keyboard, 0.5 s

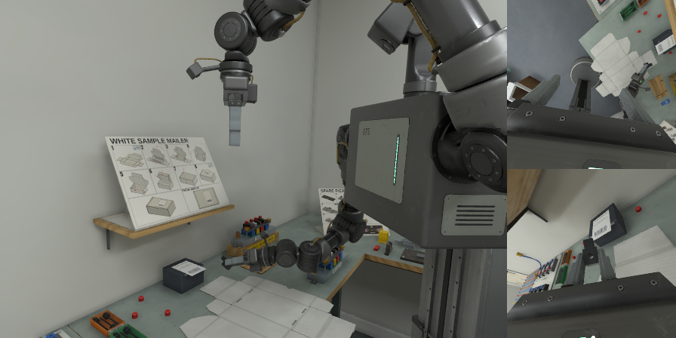R -69 467 1017, -93 30 22, 35 51 79, 24. L -41 14 630, 0 100 0, -8 0 100, 110. Camera 605, 0 12 99, 100 -3 0

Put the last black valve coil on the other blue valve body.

R> d66 r7 w27 k19 e7 l21 x6
